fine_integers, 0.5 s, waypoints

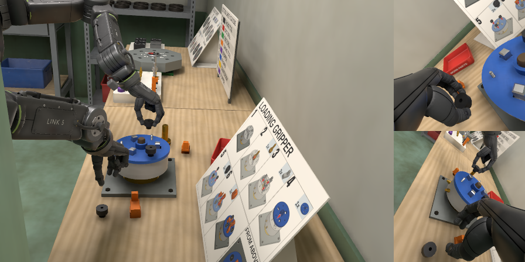R 424 -151 961, -1 -2 -100, 42 91 -2, 33, tips 12 17 104, 20 62 105, 5 63 105, -8 34 55, -18 33 50. L 506 120 978, 1 -1 -100, -100 2 -1, 21, tips 13 -24 104, 20 -58 105, 5 -57 105, -8 -35 47, -18 -35 43. Base. Camera 538 -916 1447, 10 90 -43, 99 -7 7
42358,-15133,96120,-6735,-30649,349,3297,1235,1676,10403,2048,6214,10478,522,6253,10509,-839,3427,5502,-1781,3324,4970,50625,11987,97805,21920,-22468,188,2101,1254,-2377,10404,1968,-5805,10541,517,-5670,10462,-823,-3496,4745,-1833,-3480,4303,0,0,0

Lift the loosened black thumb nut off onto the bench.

46355,-10423,99475,-16113,-26122,799,3315,1252,1676,10407,2047,6220,10476,517,6171,10502,-840,3428,5515,-1725,3336,4911,48652,23207,91547,22140,-22107,225,610,1401,-3743,9979,1954,-5103,10309,502,-5145,10284,-832,-3468,4763,-1806,-3482,4296,8,2,0
